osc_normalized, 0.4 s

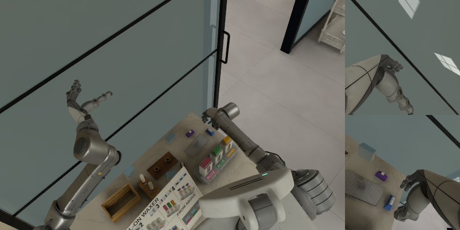R 712 -280 80, -3 -1 -100, 95 31 -3, 66, tips 12 9 134, 26 92 136, 7 92 135, -11 44 71. L 663 224 728, 71 -70 -8, -70 -71 -1, 104, tips 9 10 133, 25 -112 135, 7 -113 135, -11 -113 131. Base. Camera -34 181 1438, 55 -18 -82, -41 -91 -8

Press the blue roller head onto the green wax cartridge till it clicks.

[-0.008, 0.043, -0.212, -0.003, -0.012, 0.014, -0.05, 0.004, 0.066, 0.001, 0.000, -0.017, 0.000, 0.000, -0.029, 0.000, 0.000, 0.001, -0.009, 0.000, 0.000, 0.000, 0.000, 0.000, 0.000, -1.00, 0.000, 0.000, 0.000, 0.000, 0.000, 0.000, 0.000, 0.000, 0.000, 0.000, 0.000, 0.000, 0.000, 0.000, 0.000]
